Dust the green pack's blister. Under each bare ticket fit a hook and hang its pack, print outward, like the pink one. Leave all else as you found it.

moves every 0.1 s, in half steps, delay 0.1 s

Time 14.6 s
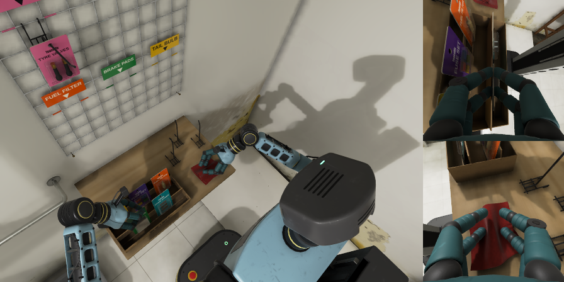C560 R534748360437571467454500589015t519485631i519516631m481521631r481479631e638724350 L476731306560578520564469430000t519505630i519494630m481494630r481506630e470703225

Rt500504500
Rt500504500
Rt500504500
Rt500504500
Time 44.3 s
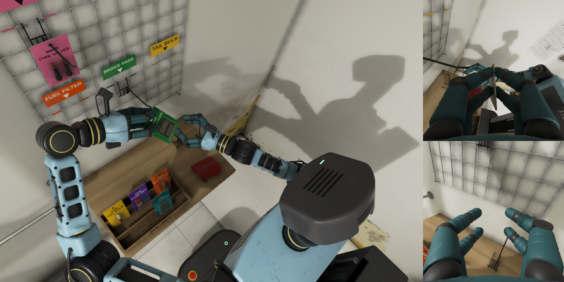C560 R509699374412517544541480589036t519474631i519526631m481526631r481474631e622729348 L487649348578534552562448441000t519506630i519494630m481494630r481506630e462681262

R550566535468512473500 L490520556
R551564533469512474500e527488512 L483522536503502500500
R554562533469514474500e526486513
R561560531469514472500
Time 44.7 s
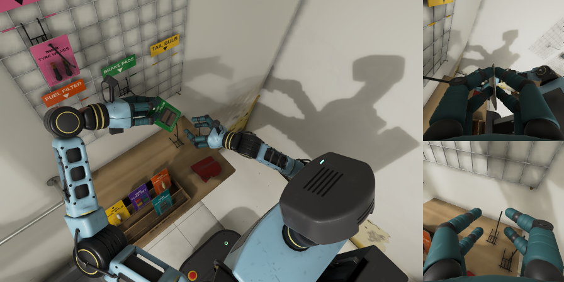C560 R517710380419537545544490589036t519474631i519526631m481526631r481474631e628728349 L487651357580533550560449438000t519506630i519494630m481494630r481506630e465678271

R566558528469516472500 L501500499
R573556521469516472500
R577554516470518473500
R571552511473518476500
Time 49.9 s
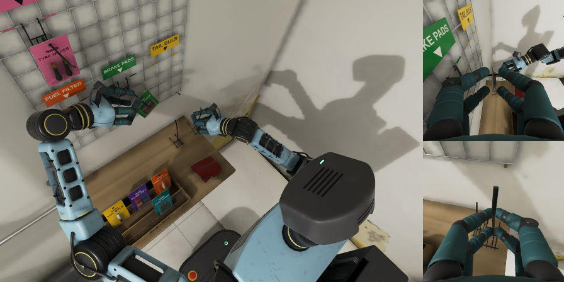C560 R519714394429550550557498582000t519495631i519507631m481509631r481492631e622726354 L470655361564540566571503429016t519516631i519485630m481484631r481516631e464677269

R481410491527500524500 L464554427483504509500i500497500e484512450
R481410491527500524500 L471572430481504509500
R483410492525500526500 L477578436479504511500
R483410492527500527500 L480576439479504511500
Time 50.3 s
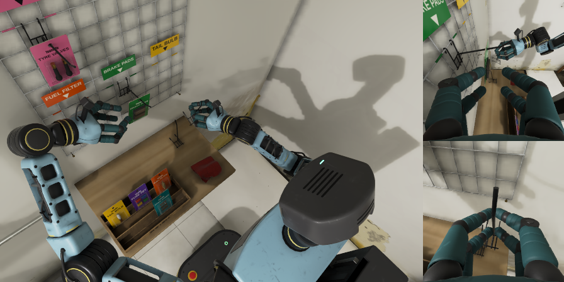C560 R516698393423532556557494582000t519495630i519508630m481509631r481492631e619726355 L463662350563548561570500428025t519521631i519480631m481479631r481521631e461678261

R483408492527500527500e471498506 L482574440479504511500
R481406491528500526500e468496509 L482572443481504509500
R480404492528502526500e464494510 L482572443481504509500
R480404492530502527500e459494506 L481570444481504509500
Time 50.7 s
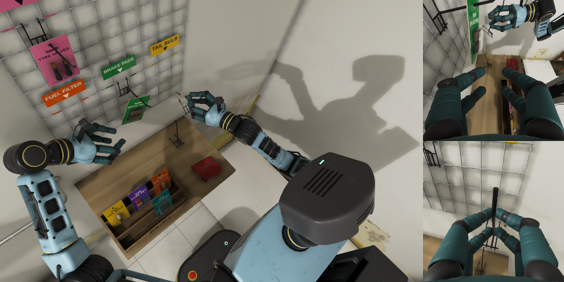C560 R512683392420512559558490581000t519495630i519508630m481509631r481492631e614726356 L460675340561558554568496427025t519521631i519479631m481479631r481521631e460682253

R480404492530502527500e456494506 L481570444481504509500
R481404491530502527500e455494505 L482570446481504509500
R480406492528502526500e452492505 L483570444481504509500
R479410497525502526500e451490506 L482572443482504511500
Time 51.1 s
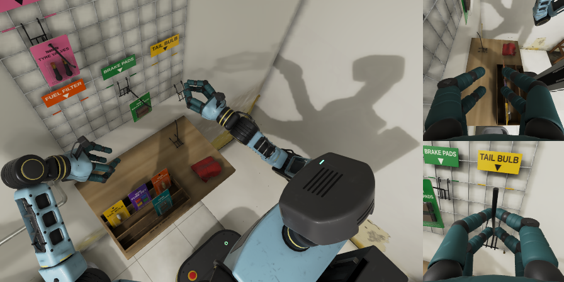C560 R509667391421491560561486578000t519495630i519508630m481509631r481492631e607725357 L456687331559566546567492426025t519521631i519479631m481479631r481521631e460685247

R476416502524502524500e451486506 L482574440482504511500
R468436517518502519500e452482511 L480574441481504512500
R460460534513502512500 L480574441479502511500
R465482536 L486574447481502509500
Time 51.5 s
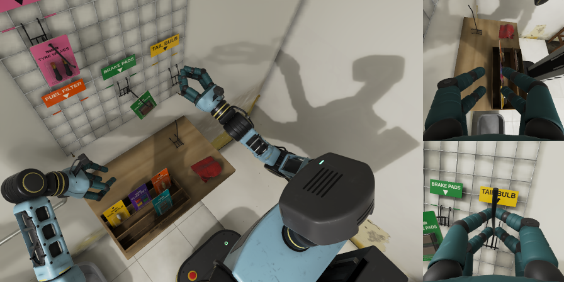C560 R504653391424473559564484575000t519495630i519508630m481509631r481492631e599723358 L453699321556574538566488426025t519521631i519479631m481479631r481521631e460687240

R480492525 L492574455483502509500
L507574474488502508500
Ri500497499 L524570495
L527554506
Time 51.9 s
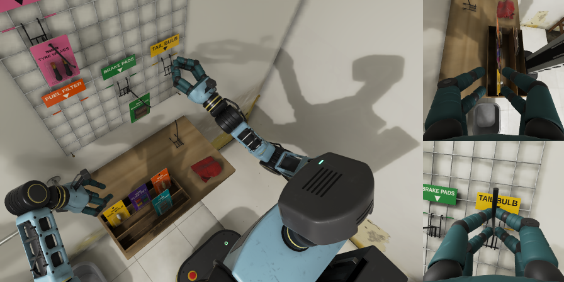C560 R499650396425469558565483574000t519495630i519508630m481509631r481492631e595721359 L450712313552580530566485427025t519521631i519479631m481479631r481521631e461688234

L520530508
R501500501
hold
hold
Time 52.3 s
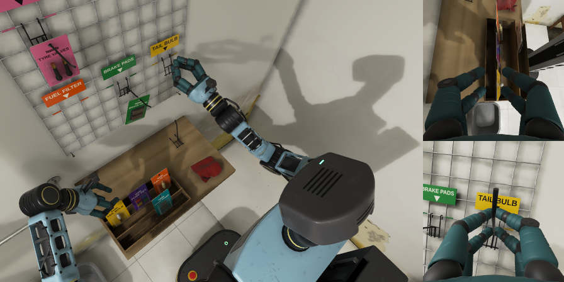C560 R499650396425469558565483574000t519495630i519508630m481509631r481492631e595721359 L453719314551581529566484427025t519521631i519479631m481479631r481521631e462691233

hold
hold
hold
R506498500 L504498501
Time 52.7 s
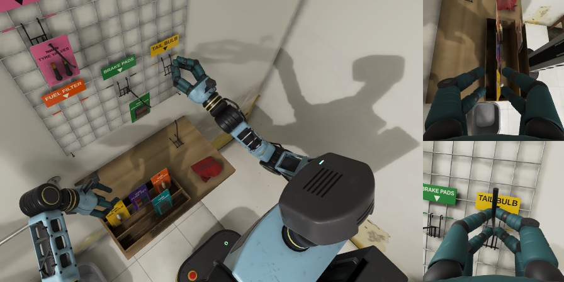C560 R499650396425469558565483574000t519495630i519508630m481509631r481492631e595721359 L453719314551581529566484427025t519521631i519479631m481479631r481521631e462691233

hold
hold
hold
hold
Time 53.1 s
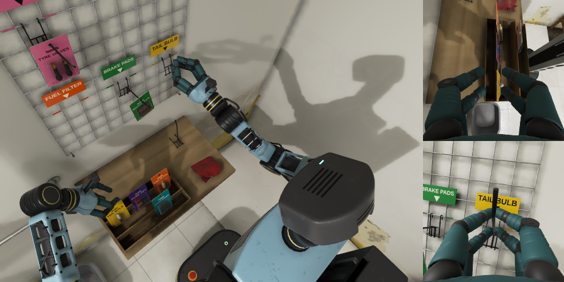C560 R499650396425469558565483574000t519495630i519508630m481509631r481492631e595721359 L454719314551581529566484427025t519521631i519479631m481479631r481521631e462691233

hold
hold
hold
hold
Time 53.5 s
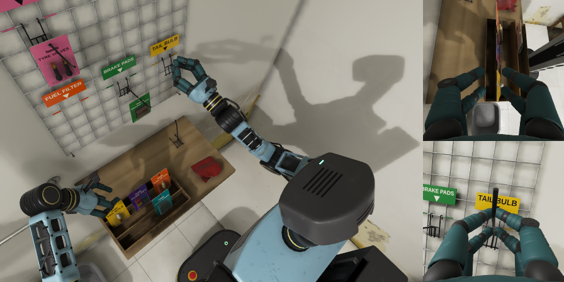C560 R499650396425469558565483574000t519495630i519508630m481509631r481492631e595721359 L454719314551581529566484427025t519521631i519479631m481479631r481521631e462691233

hold
hold
hold
hold
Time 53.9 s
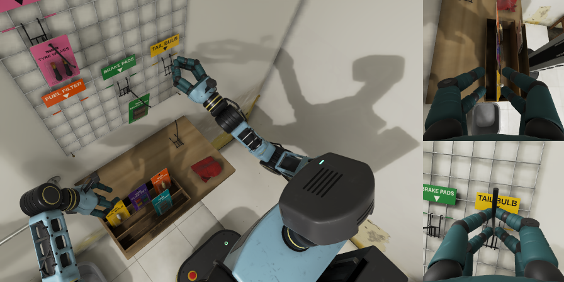C560 R499650396425469558565483574000t519495630i519508630m481509631r481492631e595721359 L454719314551581529566484427025t519521631i519479631m481479631r481521631e462691233

hold
hold
hold
L510512492496500496500t500496500i500504500m500504500r500496500
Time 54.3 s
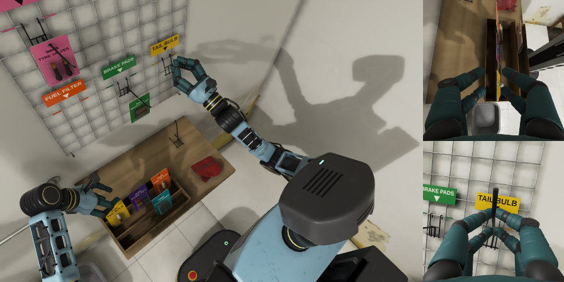C560 R499650396425469558565483574000t519495630i519508630m481509631r481492631e595721359 L454719314551581529566484427025t519521631i519479631m481479631r481521631e462691233

L515528487491500492500
L519542482488500489500t500496500i500504500m500504500r500496500
L516548482487500488500t500499500
L515546487487498488500t500494498i500510497m500510497r500490497
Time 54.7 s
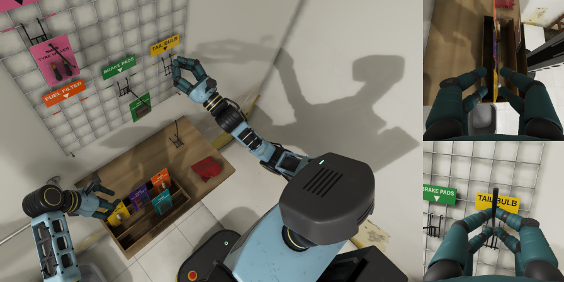C560 R499650396425469558565483574000t519495630i519508630m481509631r481492631e595721359 L455723313554580526566479427018t519517631i519483631m481483631r481517631e463692233

L512540490487498488500t500498499i500504499m500504499r500496499
L508526494t500493498i500512496m500511496r500489496
Ri500496498 L507516495t500500501i500502500m500501500r500499500
L504508498t500495499i500509497m500509497r500491497
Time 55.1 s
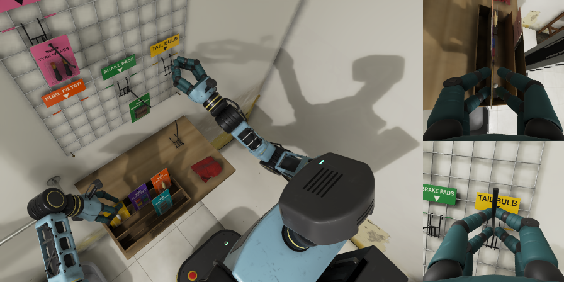C560 R499650396425469558565483574000t519495630i519508630m481509631r481492631e595721359 L457730311559578521565470430007t519513629i519489629m481489629r481511629e463694234

Ri500496499 Lt500504502i500493503m500493503r500507503
hold
Lt500498502i500494503m500494503r500506503
Lt500496500r500502501
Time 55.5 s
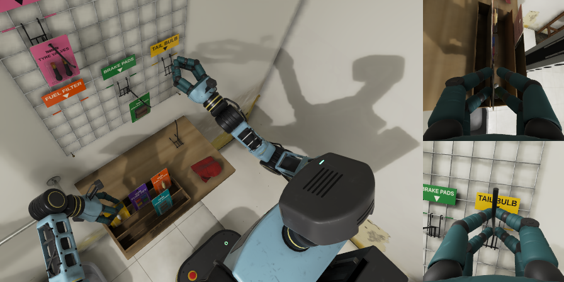C560 R499650396425469558565483574000t519495630i519508630m481509631r481492631e595721359 L457731311560578521564469430008t519513631i519489630m481488630r481512630e464695234

Lt500495500
Lt500495500
Lt500495500
Lt500499499i500503499m500503499r500497499
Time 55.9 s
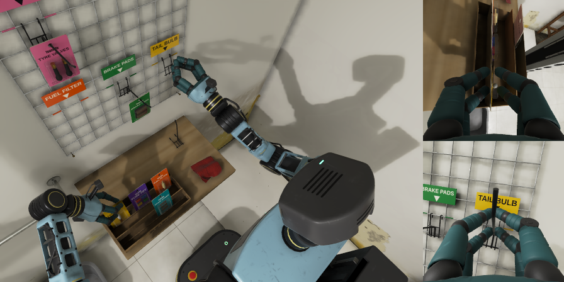C560 R499650396425469558565483574000t519495630i519508631m481509631r481492631e595721359 L457731311560578521564469430005t519508631i519487631m481486631r481514631e464695234

Lt500495497i500512496m500512496r500488496
Lt500498500i500505500m500505500r500495500
Lt500502501i500499501m500503501r500497501
Lm500497501r500499502
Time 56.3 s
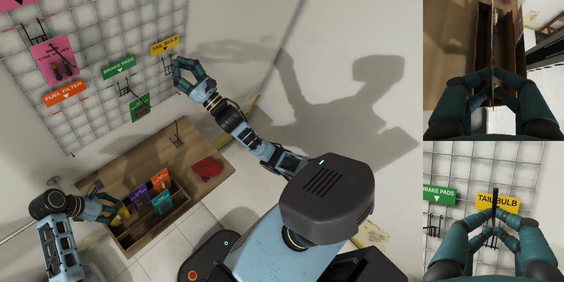C560 R499650396425469558565483574000t519495630i519508631m481509631r481492631e595721359 L457731311560578521564469430000t519506630i519491630m481491630r481507629e464695234

Li500498500r500497501
Lt500496499i500506498m500506498r500496498
Lt500490495i500516493m500516493r500488493
Ri500497498 Lt500485492i500523488m500524488r500481488
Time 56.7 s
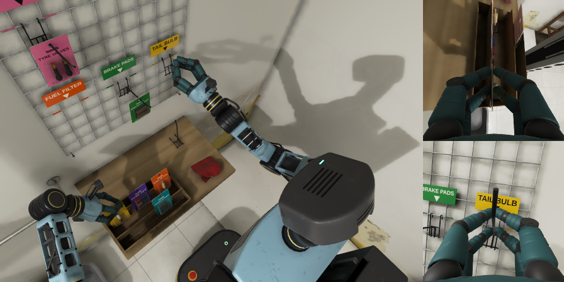C560 R499650396425469558565483574000t519495630i519508631m481509631r481492631e595721359 L457731311560578521564469430001t519507631i519490631m481490631r481506631e464695234

Lt500485492i500522487m500523487r500479487
R500500506499500499500 Lt500486493m500522488r500480488
R495498512497498494500i500497499 Li500521488
R491498513
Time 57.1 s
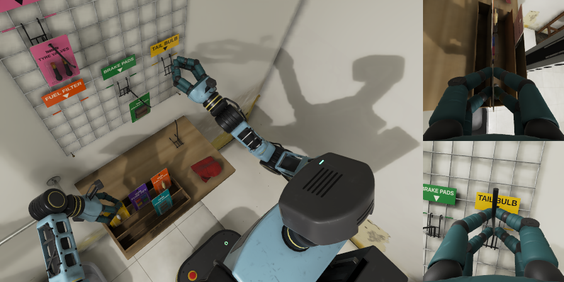C560 R499650396425470558565483574000t519495630i519508630m481509631r481492631e595720360 L457731311560578521564469430000t519505630i519493630m481493630r481505630e464695234

R493498510
R497504506
R503510500
R506516497504500504500
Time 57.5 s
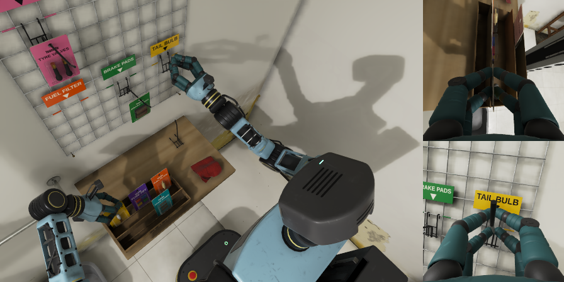C560 R498651398424472558564482575000t519495630i519508630m481509631r481492631e595719361 L457731311560578521564469430000t519505630i519493630m481493630r481505630e464695234

R507522495510500509500
R507526495516500515500
R507524495519500518500
R506522497522500520500
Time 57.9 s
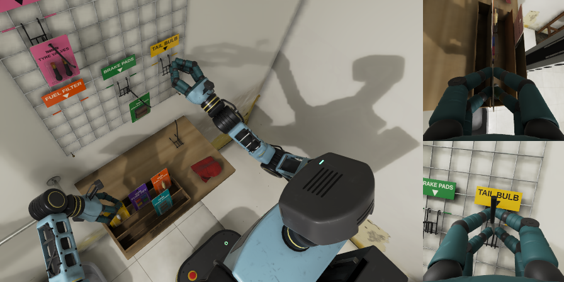C560 R498654397425465556565481574000t519495630i519508630m481509631r481492631e597722358 L457731311560578521564469430000t519505630i519493630m481493630r481505630e464695234

R504518498522500520500
R501514499518500516500
hold
hold
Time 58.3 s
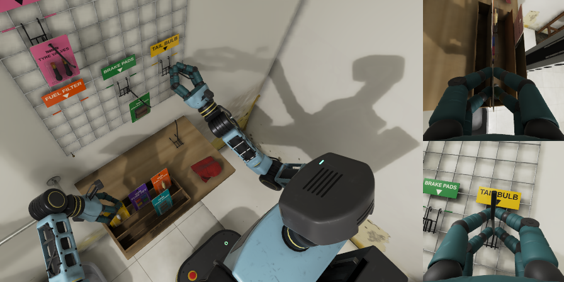C560 R498657397430451551566480572000t519495630i519508630m481509631r481492631e596728347 L457731311560578521564469430000t519505630i519493630m481493630r481505630e464695234

hold
hold
hold
Ri500496498 L499470501503500503500
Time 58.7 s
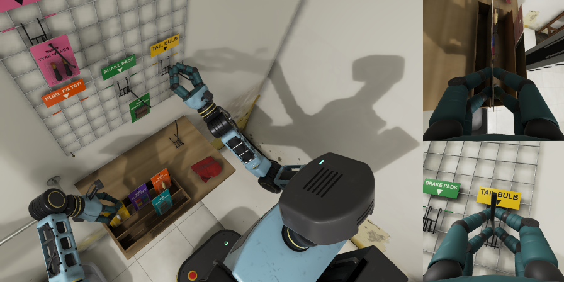C560 R498657397430450551567480572000t519495630i519508630m481509631r481492631e595728345 L457731311560578521564469430000t519505630i519493630m481493630r481505630e464695234

Rt500499500i500498499m500497498r500503498 L496440504504500504500
Rt500494500i500504500m500503499r500496499 L493410510506500505500
R507502498t500493501i500505501m500504500r500495500 L496394516506500505500
R514512491t500482501i500517501m500517500r500482500e512506492 L520390529504500501500e486468528
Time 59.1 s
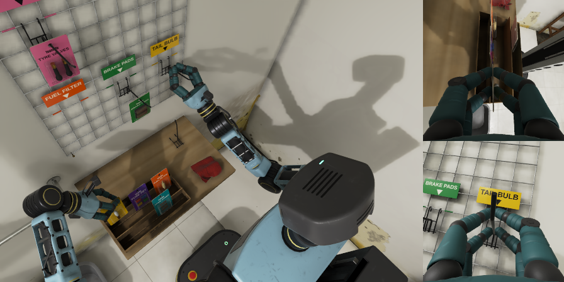C560 R498657397430450551567480572002t519491630i519509630m481510631r481491631e595728345 L456722312558578523565472429000t519505630i519493630m481493630r481505630e463693234

R523524481t500484500i500516500 L544394540503498497500
R528536472i500512500 L563406547503496494500
R534544466 L568418544502494491500
R539558460497498497500m500502500r500498500 L568426541504494490500
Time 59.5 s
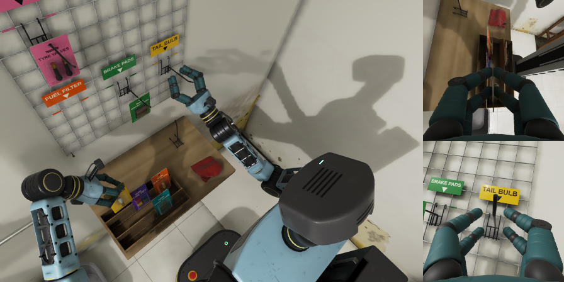C560 R501661394430450551567480572034t519475631i519524631m481525631r481475631e598730341 L462705318558578525566473430000t519505630i519493630m481493630r481505630e461688238

R546570455492496490500 L567430539504496490500
R545586465481492477500 L567430539504496490500
R542596478469488463500 L567432539502496491500
R532596491461486456500e618468600 L566436541502494491500
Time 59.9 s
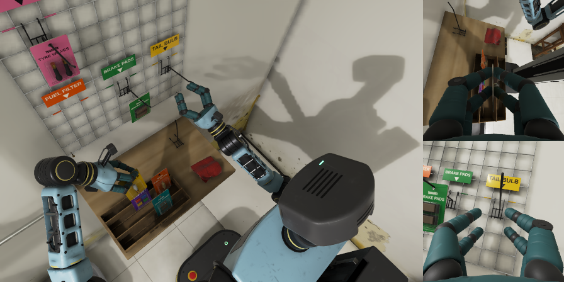C560 R508673388425458552563480575035t519474631i519525631m481526631r481474631e608734333 L473693325561574528566471431000t519505630i519493630m481493630r481505630e460687244

R525590496461486456500e597456602 L564440540502494491500
R521582498461488456500 L560442538504494490500
R520580496463490455500 L560442536504496490500
R521580498463490455500 L560442536504496490500
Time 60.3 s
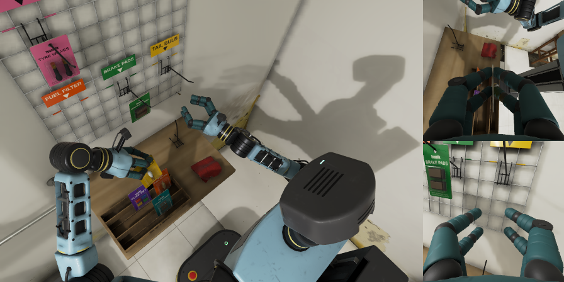C560 R512689387415490552553483583035t519474631i519525631m481526631r481474631e626729348 L483683332564571530567468433000t519505630i519493630m481493630r481505630e460685250

R521584498461490454500 L558444537504494490500
R520582499460490455500 L560446538504494490500
R520578499461492456500e514456553 L558446540502494489500
R518576498463494458500e506462546 L557448541504494487500
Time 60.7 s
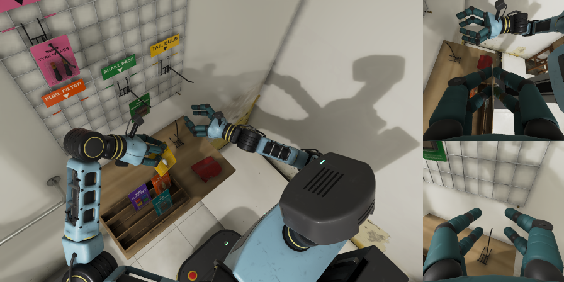C560 R515703387414522546545489589035t519474631i519525631m481526631r481474631e632721358 L492674338567567533567466434000t519505630i519493630m481493630r481505630e461683257

R517576499463494458500 L556448543504494487500
R518578501464496456500 L553450546504494487500
R516578501464496456500 L552452547504494487500
R506580503467496459500 L550452552504494487500
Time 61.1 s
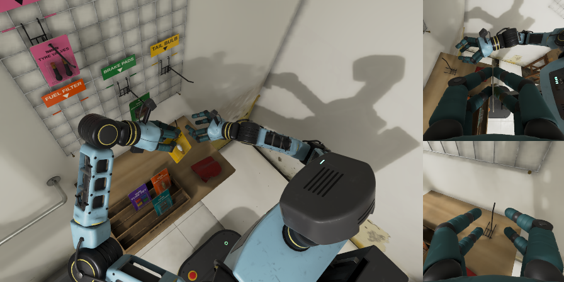C560 R518717387422550536541498591035t519474631i519525631m481526631r481474631e633716364 L501666346570561536567462436000t519505630i519493630m481493630r481505630e463681265

R492578506470496465500 L549454553504494487500
R472568513481498477500 L546454556504494487500
R460556515 L544456559504492487500
R466536510497500494500 L540458561504492487500m500522487r500481489
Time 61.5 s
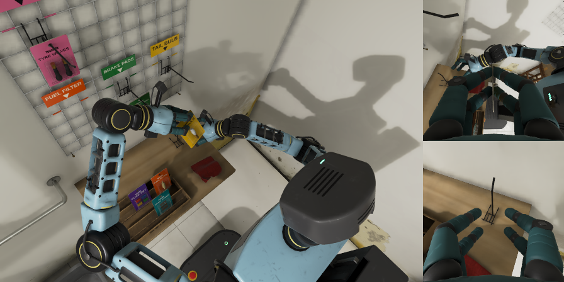C560 R516730388432569526539505592035t519474631i519525631m481526631r481474631e627715367 L509658355573556539566458437000t519505630i519493630m481493630r481505630e466677274

L537458563504494487500
R494504500 L534460566504494487500
L531460569504494487500
L523468573505494488500
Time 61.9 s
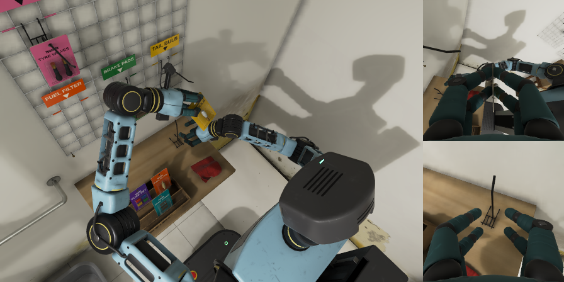C560 R513733389433570525539505592035t519474631i519525631m481526631r481474631e622717367 L515651366576550542564454439000t519505630i519493630m481493630r481505630e471673282

L513478572504494490500
L494500565504496493500
L478518556
L478522536
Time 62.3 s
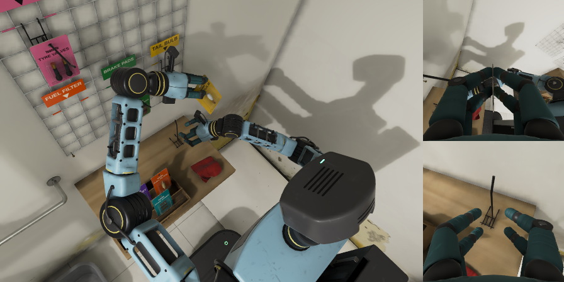C560 R513733390433570525539505592035t519474631i519525631m481526631r481474631e622717367 L517649378577545545563451440000t519505630i519493630m481493630r481505630e477668290

L484514518
hold
hold
hold
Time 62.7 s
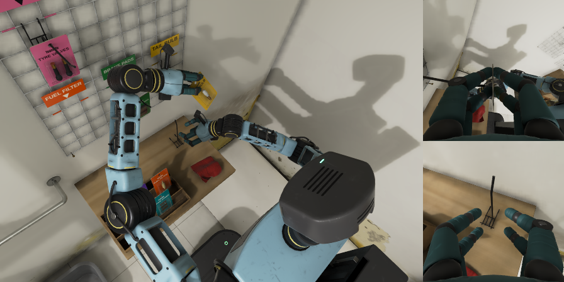C560 R513733390433570525539505592035t519474631i519525631m481526631r481474631e622717367 L514651382577544545563452440000t519505630i519493630m481493630r481505630e480667292

hold
hold
R500498497
R498498496 L500500494
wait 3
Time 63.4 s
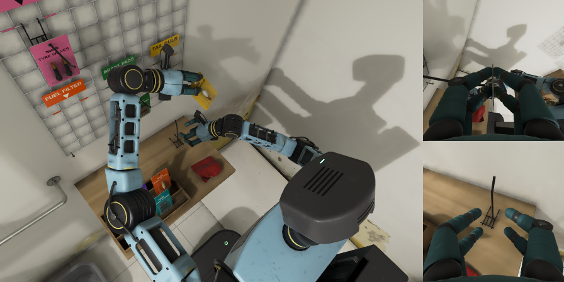C560 R512733389433570525539505592035t519474631i519525631m481526631r481474631e622717367 L514651382577544546563452440000t519505630i519493630m481493630r481505630e479667292

hold
R485508502t500511500i500490500m500489500r500511500 L496504504500504494500
R472520507t500502500i500496499m500495499r500505499 L492512512498506490500
R459530512t500503500i500497500m500496500r500504500 L487516518
R458534513t500504500i500495500m500495500r500505500 L482520519500504497500
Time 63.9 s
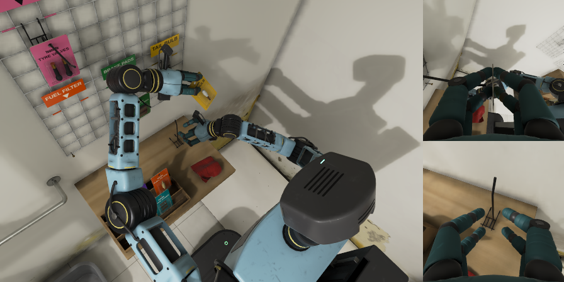C560 R510734390433570525539505592025t519480631i519520631m481520631r481480631e620717367 L514652383579543544561450439000t519505630i519493630m481493630r481505630e480667293

R459530512t500504500i500496500 L484518518503504506500
R464526510t500504500i500496500 L484516515506504514500
R472522507i500497500m500496499r500504499e473500503 L484514515510506528500
R479516505t500504499i500494499m500494498r500506498 L482514516513506539500
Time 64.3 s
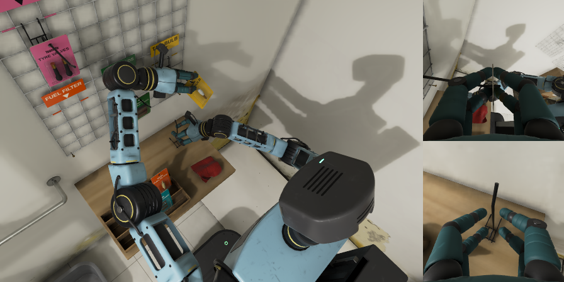C560 R504740392433570525539505592018t519483631i519517631m481516631r481484631e614718366 L511655386580543542560451437000t519505630i519493630m481493630r481505630e484665295

R489510503t500504500i500496500m500495500r500505500 L481512521516506550500
Rt500504501i500496501 L480508522518506554500
Rt500503501i500497501m500497501r500503501 L478508524519504556500
Rt500505500i500496500m500496500r500504500 L478506521517502553500
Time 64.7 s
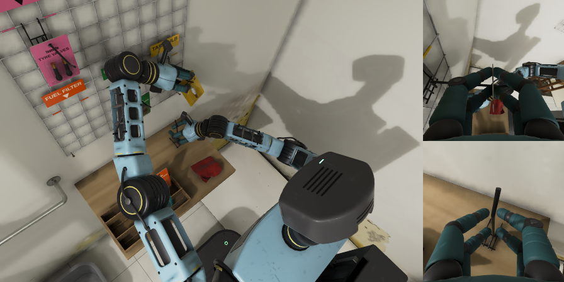C560 R501742393433570525539505592009t519487631i519512631m481511631r481489631e612718366 L507658390569558544567472431000t519505630i519493630m481493630r481505630e488657298

Rt500506500i500495500m500495500r500505500 L484504515512500538500
R500498497t500505500i500495500m500495500r500505500
Rt500505500i500495500m500501500r500499500 L497500500503500508500
Rt500502499i500496498m500495498r500505498
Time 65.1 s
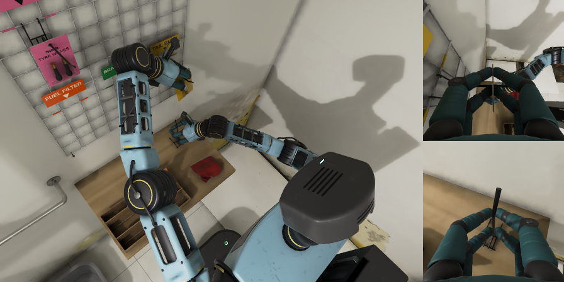C560 R501742393433570525539505592000t519493631i519508631m481508632r481492632e612718366 L504659394555569548570493429000t519505630i519493630m481493630r481505630e492652299

Rt500503498i500495497m500493497r500507497
Rt500504498i500494497m500492497r500508497
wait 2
Ri500495498 L504500493
hold
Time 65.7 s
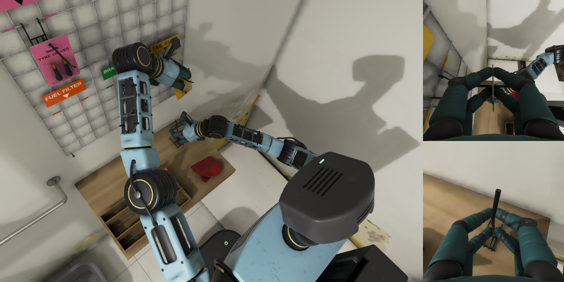C560 R501742393433570525539505592000t519494631i519506631m481508631r481493631e612718366 L504659394554569548570495429000t519505630i519493630m481493630r481505630e492652299

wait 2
Rt500503499
hold
Ri500496498
Rt500502499 Lt500493496i500511495m500512494r500490495
Lt500499500i500499500m500501500r500501500
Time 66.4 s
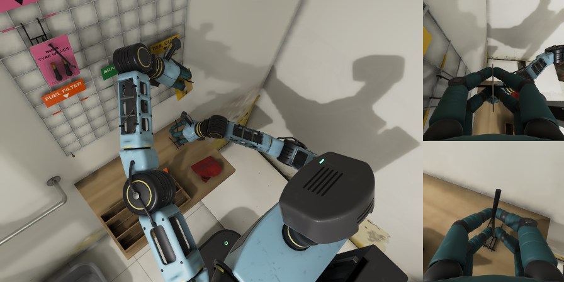C560 R501742393433570525539505592000t519494631i519507631m481508631r481493631e612718366 L504659394554569548570495429000t519505630i519493630m481493630r481505630e491652299

Lt500502500i500498500m500498500r500502500
Lt500504500i500496500m500496500r500504500
Lt500507500i500495500m500494500r500505500
Lt500507500i500495500m500494500r500506500
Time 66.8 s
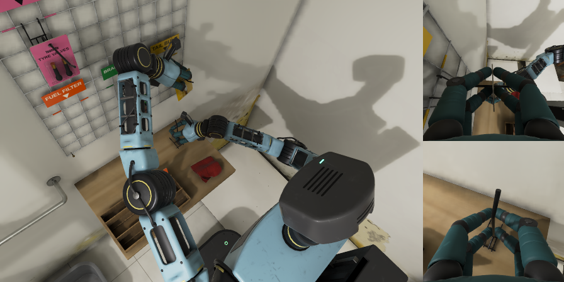C560 R501742393433570525539505592000t519494631i519507631m481508631r481493631e612718366 L504659394554569548570495429001t519507630i519490631m481491631r481508630e491652299

Li500498500m500497500
hold
hold
Lt500500501r500500501
